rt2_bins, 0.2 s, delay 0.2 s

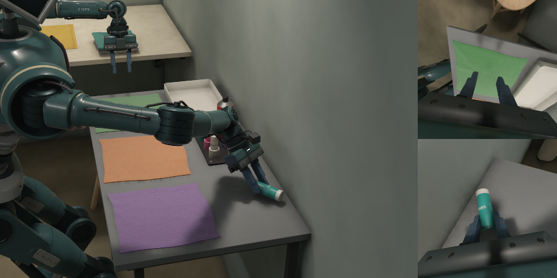R 582 -344 30, 29 -55 -78, -88 -47 1, 29. L 415 371 121, -5 -25 -97, 98 -17 -1, 42. Base. Camera -115 -1473 947, 37 78 -50, 91 -42 2

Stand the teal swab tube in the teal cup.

0 118 127 128 129 127 99 211 128 128 128 128 128 128 158 128 128 128
